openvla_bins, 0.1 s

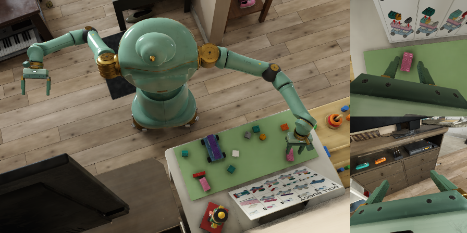R -710 -121 1630, -2 100 1, -100 -2 -9, 110. L 587 174 1585, 0 70 71, -100 -1 2, 48. Base. Camera 1635, -1 -35 -94

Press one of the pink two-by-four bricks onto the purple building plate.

128 128 128 128 128 128 255 128 129 131 128 127 129 111 128 128 128
